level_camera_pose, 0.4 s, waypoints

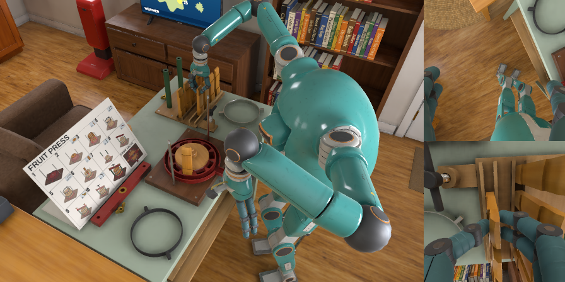R -54 982 1294, -5 100 2, -88 -5 47, 7, tips 0 -12 145, 12 12 146, -12 12 146. L 60 761 506, -1 100 1, -47 -1 88, 126, tips 0 75 145, 12 -74 147, -12 -74 147. Base. Camera 1129, 0 71 70, 100 0 0
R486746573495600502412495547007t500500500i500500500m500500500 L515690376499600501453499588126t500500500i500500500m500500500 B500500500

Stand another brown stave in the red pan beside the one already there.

R486741573495600502412495547000t500527484i500479490m500479490 L515690377
